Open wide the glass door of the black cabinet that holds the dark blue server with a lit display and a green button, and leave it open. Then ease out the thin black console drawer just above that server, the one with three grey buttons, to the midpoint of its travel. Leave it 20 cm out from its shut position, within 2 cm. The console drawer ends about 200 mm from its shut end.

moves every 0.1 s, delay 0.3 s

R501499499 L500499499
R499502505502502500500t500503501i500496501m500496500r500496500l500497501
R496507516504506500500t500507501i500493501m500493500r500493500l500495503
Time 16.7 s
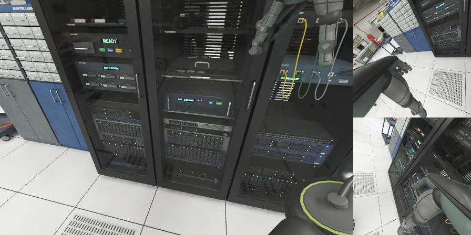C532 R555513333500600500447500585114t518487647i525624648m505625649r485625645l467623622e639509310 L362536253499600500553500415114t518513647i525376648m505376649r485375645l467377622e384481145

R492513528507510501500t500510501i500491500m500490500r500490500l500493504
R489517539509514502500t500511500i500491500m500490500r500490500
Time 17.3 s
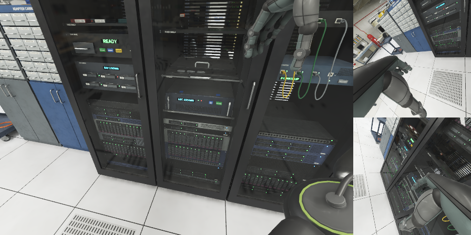C532 R552517343499600507457493590094t518500648i525612649m505612649r485613645l467614627e637511315 L362536254500600500553500415114t518513647i525376648m505376649r485375645l467377622e384481146

R488529559517519507500t500510500i500490500m500490500r500489500l500490501e484534542
R490530558517518508500t500509500i500489500m500489500r500489500l500490500e483540545
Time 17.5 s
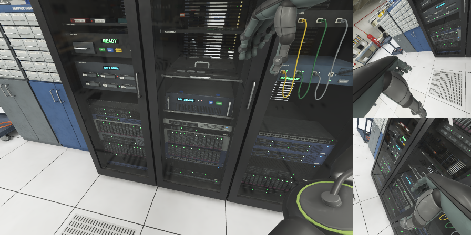C532 R550521352498599515466486593081t518506648i525605649m505605649r485606645l467610628e636512318 L362536253499600500553500415114t518513647i525376648m505376649r485375645l467377622e384481145

R493530556518518509500t500509500i500489500m500489500r500489500l500491500
R495530553518517510500t500509500i500489500m500489500r500489500l500490500
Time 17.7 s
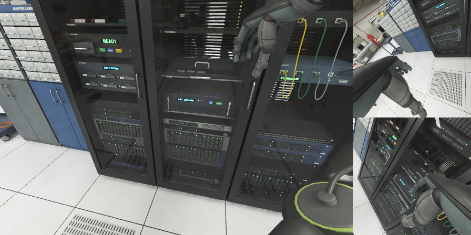C532 R548526363497597524477476594068t518513648i525598649m505599649r485599645l467604630e634516324 L362536253499600500553500415114t518513647i525376648m505376649r485375645l467377622e384481146

R498530550518517511500t500509500i500494500m500489500r500490500l500489500
R500531547518516512500t500510500i500494500m500495500r500495500l500489500
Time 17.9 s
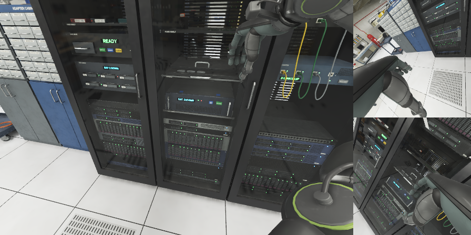C532 R546531372496594532488467594055t518518648i525591649m505591649r485592645l467597630e631522331 L362536253500600500553500415114t518513647i525376648m505376649r485375645l467377622e384481145

R503531544518516513500t500500499i500498500m500499500r500496500l500496500
R506531540518515513500t501511497i500491498m500497499l500497500
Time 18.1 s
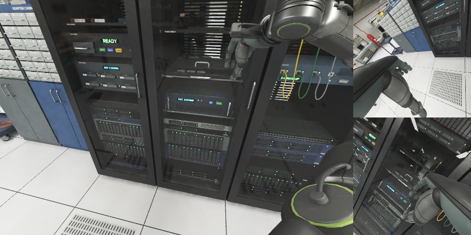C532 R545535382494591542499458591042t518524648i525584649m505584649r485584645l467591630e629529337 L362536253500600500553500415114t518513647i525376648m505376649r485375645l467377622e384481145

R509530535518515514500t500501500i500498500m500498500
R512529531518515514500t500502501
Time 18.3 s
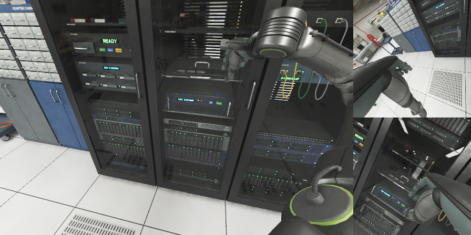C532 R545540390492586551510450586033t518529648i525581650m505581649r485581645l467584630e627538342 L362536253500600500553500415114t518513647i525376648m505376649r485375645l467377622e383481145

R515528525517515514500t500503500i500498500m500499500
R517528520517515514500t501517495i500491497m500495498
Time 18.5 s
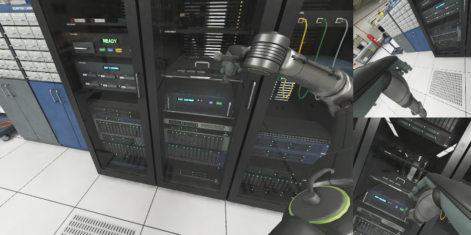C532 R545545397490580560521443579027t518533647i525577649m505579649r485579645l467583630e625548345 L362536253500600500553500415114t518513647i525376648m505376649r485375645l467377622e383481145

R520527514516515515500t499500500i500501500m499500500
R523526508516515515500m500501501
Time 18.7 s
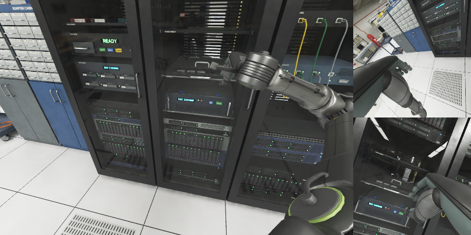C532 R547549403489573568532438572029t518532648i525578649m505579649r485579645l467582630e623559347 L362536253500600500553500415114t518513647i525376648m505376649r485375645l467377622e383481145

R525524503516514516500t499491503m500503501
R527523499516514516500
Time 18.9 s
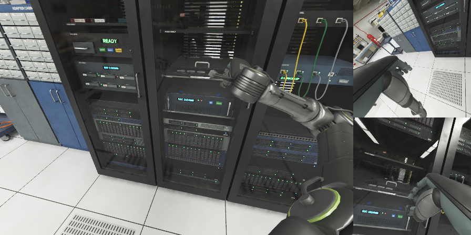C532 R550554407489565575542435563014t519542645i525572647m505576648r485579645l467582630e622570347 L362536253500600500553500415114t518513647i525376648m505376649r485375645l467377622e383482145

R528523497515514516500
R529522494515514516500
